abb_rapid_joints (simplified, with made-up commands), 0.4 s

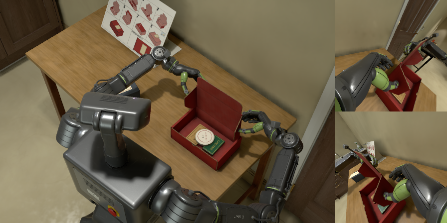R joints 45 36 -32 72 109 -67 1, 549 -134 177, -35 80 -49, 90 43 5, 48, tips 14 15 124, 21 78 126, 4 79 125, -12 79 122, -27 81 109. L joints 55 27 -38 56 111 -75 -7, 564 96 179, -48 -72 -49, -82 57 -4, 48, tips 14 -15 124, 21 -78 125, 4 -78 125, -12 -79 122, -27 -81 109. Torso joints 435. Base. Camera -356 -499 1497, 47 38 -80, 62 -79 -1
T_ROB_R: MoveAbsJ [44.7,35.6,-32.0,72.2,108.8,-66.8,0.6], v10, fine, tool0;
T_ROB_R: g_MoveTo 48.3;
T_ROB_R: Set_thumb [14.4,15.2,124.5];
T_ROB_R: Set_index [21.2,78.1,125.6];
T_ROB_R: Set_middle [4.0,78.8,125.5];
T_ROB_R: Set_ring [-12.4,79.0,122.0];
T_ROB_R: Set_little [-27.4,81.5,108.9];
T_ROB_L: MoveAbsJ [54.7,26.6,-37.7,56.4,110.7,-75.4,-7.5], v10, fine, tool0;
T_ROB_L: g_MoveTo 48.2;
T_ROB_L: Set_thumb [14.0,-15.0,124.2];
T_ROB_L: Set_index [21.4,-78.2,125.3];
T_ROB_L: Set_middle [3.9,-78.1,125.4];
T_ROB_L: Set_ring [-12.1,-79.1,121.5];
T_ROB_L: Set_little [-27.1,-81.4,109.4];
Set_torso [434.5];
Set_base [0.0,0.0,0.0];

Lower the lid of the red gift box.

T_ROB_R: MoveAbsJ [37.1,36.8,-29.4,83.9,106.0,-58.4,-4.8], v150, fine, tool0;
T_ROB_R: g_MoveTo 47.8;
T_ROB_R: Set_thumb [15.0,15.6,124.5];
T_ROB_R: Set_index [21.3,77.9,125.6];
T_ROB_R: Set_middle [4.0,78.7,125.5];
T_ROB_R: Set_ring [-12.4,78.8,121.9];
T_ROB_R: Set_little [-27.5,81.3,108.9];
T_ROB_L: MoveAbsJ [46.6,29.7,-35.1,71.1,108.8,-67.0,-11.3], v150, fine, tool0;
T_ROB_L: g_MoveTo 48.9;
T_ROB_L: Set_thumb [16.0,-14.8,124.2];
T_ROB_L: Set_index [21.4,-78.4,125.3];
T_ROB_L: Set_ring [-12.2,-78.9,121.5];
T_ROB_L: Set_little [-27.5,-81.1,109.8];
